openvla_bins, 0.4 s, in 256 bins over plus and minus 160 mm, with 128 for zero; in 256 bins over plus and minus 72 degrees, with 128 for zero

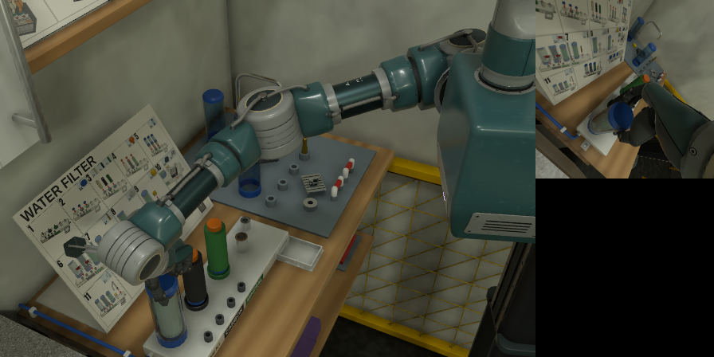R -183 188 1003, 2 77 64, 19 -63 75, 48, tips 5 16 123, 25 80 125, 6 78 125, -10 43 56, -22 42 51. Base. Camera 962, -2 -77 -64

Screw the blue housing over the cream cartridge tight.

127 128 128 128 122 123 146 125 121 128 129 133 128 129 133 128 128 128 128 128 128 128 128 128 128
